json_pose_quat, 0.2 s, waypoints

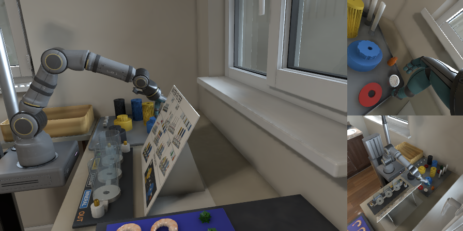R 583 80 107, -1 0 -100, 88 47 -1, 58, tips 13 4 104, 18 75 105, 3 75 105. Base. Camera 484 -1009 449, 12 95 -29, 99 -14 -5
{"arm": {"position": [0.583, 0.080, 0.107], "rotation": [0.003, -0.516, -0.857, 0.003], "gripper": 0.058, "thumb": [0.013, 0.004, 0.104], "index": [0.018, 0.075, 0.105], "middle": [0.003, 0.075, 0.105]}, "base": [0.000, 0.000, 0.000]}

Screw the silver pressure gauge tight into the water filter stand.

{"arm": {"position": [0.606, 0.084, 0.078], "rotation": [0.001, -0.503, -0.864, -0.002], "index": [0.018, 0.074, 0.105]}}
